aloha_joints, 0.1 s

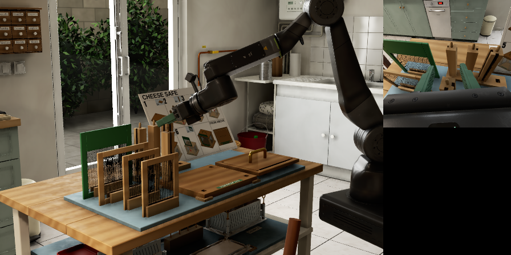R joints -59 32 81 109 -24 83, 448 527 225, 74 48 -47, 54 -84 -1, 50. Torso joints 460. Base. Camera -988 1237 535, 85 -48 -20, -49 -87 0
[-1.035, 0.553, 1.412, 1.900, -0.421, 1.452, 0.45, 0.460, 0.000, 0.000, 0.000]

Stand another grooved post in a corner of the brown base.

[-0.967, 0.537, 1.434, 1.783, -0.226, 1.477, 0.45, 0.460, 0.000, 0.000, 0.000]
